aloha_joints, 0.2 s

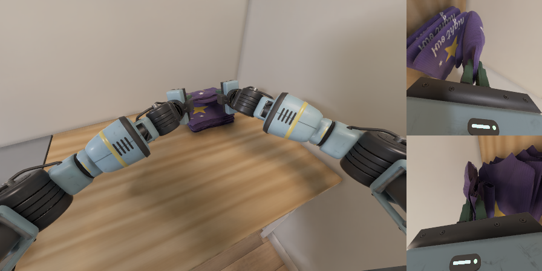R joints 101 28 -76 76 21 -37 -34, 787 -135 125, 90 24 -36, -34 -11 -93, 8. L joints 93 15 -67 80 7 -44 -20, 741 -10 136, 89 -36 -28, 34 11 93, 8. Torso joints 366. Base. Head -6 45. Camera 209 -9 470, 70 -7 -71, -10 -99 0
[1.630, 0.254, -1.178, 1.393, 0.120, -0.762, -0.342, 0.07, 1.765, 0.496, -1.319, 1.329, 0.369, -0.644, -0.591, 0.07, 0.366, 0.000, 0.000, 0.000, -0.105, 0.787]

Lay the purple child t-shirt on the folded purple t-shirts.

[1.599, 0.253, -1.174, 1.410, 0.064, -0.761, -0.320, 0.07, 1.737, 0.510, -1.308, 1.359, 0.326, -0.648, -0.568, 0.04, 0.366, 0.000, 0.000, 0.000, -0.105, 0.787]
